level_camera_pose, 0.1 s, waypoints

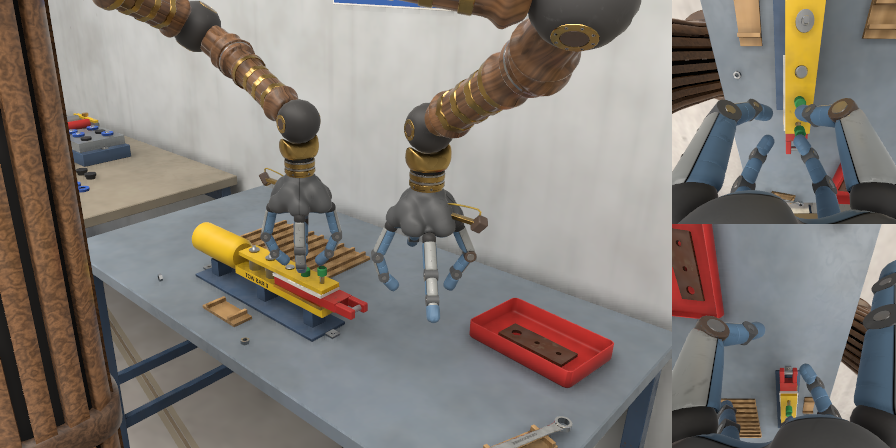R 152 534 1017, 0 100 1, -100 0 0, 79, tips 0 -50 179, 144 0 160, 0 49 179, -144 0 160. L -71 561 1177, 0 100 0, 0 0 100, 51, tips 0 35 178, 35 0 178, 0 -35 179, -35 0 179. Base. Camera 735, 0 38 92, 100 0 0
R538634504500600501400500500079t500500500i500500500m500500500r500500500 L482640544500600500500500600051t500500500i500500500m500500500r500500500 B500500500

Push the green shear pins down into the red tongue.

R538634504500600500400500500080i503500497m500501500r497500498 L483643544500600500499500600051r500500499
